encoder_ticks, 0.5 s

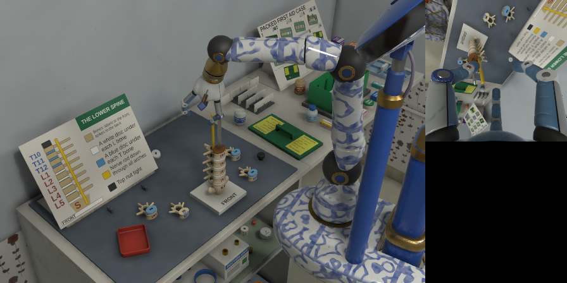R joints -16 -1 4 96 -10 69 33, 475 107 1187, 31 -6 -95, 93 -18 32, 66, tips 0 -41 146, 35 21 146, -35 21 146. Torso joints 521. Base. Camera -268 1214 2102, 43 -67 -61, -85 -53 -1
1862,2040,2089,3137,1934,2835,2428,66,0,-41,146,35,21,146,-35,21,146,521,0,0,2048

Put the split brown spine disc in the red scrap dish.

1896,1918,2047,3263,1940,2802,2351,66,0,-41,146,35,21,146,-35,21,147,521,0,0,2048
